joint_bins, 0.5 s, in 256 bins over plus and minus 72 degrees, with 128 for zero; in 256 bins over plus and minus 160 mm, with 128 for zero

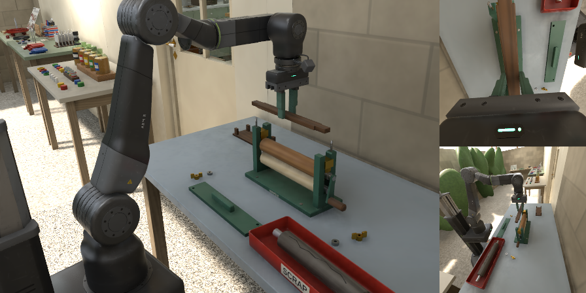R joints 2 29 63 0 89 -83, 580 -87 242, 0 0 -100, -99 16 0, 27. Torso joints 343. Base. Camera -257 -797 619, 59 71 -40, 75 -66 -6

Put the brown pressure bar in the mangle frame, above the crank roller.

129 132 134 128 118 127 0 128 128 128 128
